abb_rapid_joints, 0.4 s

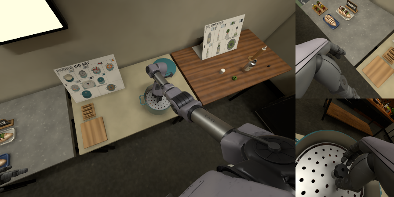R joints 40 9 38 28 -109 -146, 473 -325 115, 0 0 -100, -76 65 0, 39, tips 14 20 124, 23 74 125, 5 74 125, -11 40 66, -27 38 59. L joints -11 99 134 73 -66 118, 426 385 446, 3 -51 -86, -47 -77 44, 96, tips 15 12 123, 26 -105 124, 5 -106 125, -16 -106 122, -40 -102 103. Torso joints 693. Base. Head -35 66. Camera 209 -34 933, 33 -23 -91, -57 -82 0
T_ROB_R: MoveAbsJ [39.8,9.5,37.9,27.5,-109.3,-145.6], vmax, fine, tool0;
T_ROB_R: g_MoveTo 39.1;
T_ROB_R: Set_thumb [14.4,19.9,124.2];
T_ROB_R: Set_index [22.9,74.0,125.4];
T_ROB_R: Set_middle [5.0,74.0,125.1];
T_ROB_R: Set_ring [-11.3,40.2,65.8];
T_ROB_R: Set_little [-27.0,37.5,59.3];
T_ROB_L: MoveAbsJ [-10.8,99.3,134.4,72.7,-66.1,118.3], vmax, fine, tool0;
T_ROB_L: g_MoveTo 96.0;
T_ROB_L: Set_thumb [15.0,12.0,123.1];
T_ROB_L: Set_index [25.9,-105.5,124.4];
T_ROB_L: Set_middle [5.0,-106.2,125.3];
T_ROB_L: Set_ring [-16.1,-106.4,121.7];
T_ROB_L: Set_little [-39.7,-102.0,103.2];
Set_torso [693.0];
Set_base [0.0,0.0,0.0];
Set_head [-35.1,66.0];

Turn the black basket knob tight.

T_ROB_R: MoveAbsJ [39.7,9.4,38.0,27.5,-109.2,-145.3], vmax, fine, tool0;
T_ROB_R: g_MoveTo 39.0;
T_ROB_R: Set_thumb [14.6,19.2,124.2];
T_ROB_R: Set_index [22.8,74.0,125.4];
T_ROB_R: Set_middle [5.0,74.3,125.5];
T_ROB_R: Set_ring [-11.4,40.2,65.9];
T_ROB_R: Set_little [-27.3,37.5,58.4];
T_ROB_L: MoveAbsJ [-10.8,99.2,134.4,72.7,-66.2,118.3], vmax, fine, tool0;
T_ROB_L: Set_thumb [15.0,11.9,123.1];
T_ROB_L: Set_index [25.9,-105.4,124.4];
